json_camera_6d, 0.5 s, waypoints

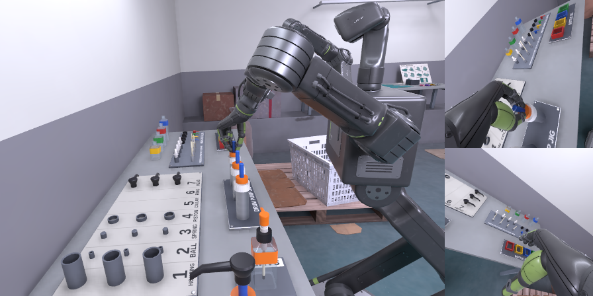R 184 -298 1129, 4 95 31, -98 -2 20, 96, tips 15 -12 123, 21 106 124, 4 106 125, -13 107 122, -28 104 102. L 40 0 876, 6 96 29, 77 14 -63, 5, tips 15 -36 124, 23 -57 125, 6 -56 124, -10 -40 60, -21 -40 55. Base. Camera 413, -4 -95 -31
{"right": {"position": [0.184, -0.298, 1.129], "rotation": [-0.192, 0.313, -0.930, -0.981, -0.021, 0.195], "gripper": 0.096, "thumb": [0.015, -0.012, 0.123], "index": [0.021, 0.106, 0.124], "middle": [0.004, 0.106, 0.125], "ring": [-0.013, 0.107, 0.122], "little": [-0.028, 0.104, 0.102]}, "left": {"position": [0.040, 0.000, 0.876], "rotation": [0.640, -0.262, 0.723, 0.766, 0.139, -0.628], "gripper": 0.005, "thumb": [0.015, -0.036, 0.124], "index": [0.023, -0.057, 0.125], "middle": [0.006, -0.056, 0.124], "ring": [-0.010, -0.040, 0.060], "little": [-0.021, -0.040, 0.055]}, "base": [0.000, 0.000, 0.000]}

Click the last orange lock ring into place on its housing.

{"right": {"position": [0.185, -0.298, 1.128], "rotation": [-0.192, 0.314, -0.930, -0.981, -0.021, 0.195], "gripper": 0.096, "thumb": [0.015, -0.012, 0.123], "index": [0.021, 0.106, 0.124], "middle": [0.004, 0.106, 0.125], "ring": [-0.013, 0.107, 0.122], "little": [-0.028, 0.104, 0.102]}, "left": {"position": [0.042, 0.023, 0.879], "rotation": [0.639, -0.265, 0.722, 0.765, 0.122, -0.633], "gripper": 0.009, "thumb": [0.015, -0.034, 0.124], "index": [0.024, -0.057, 0.125], "middle": [0.006, -0.058, 0.125], "ring": [-0.010, -0.041, 0.063], "little": [-0.021, -0.040, 0.056]}, "base": [0.000, 0.000, 0.000]}
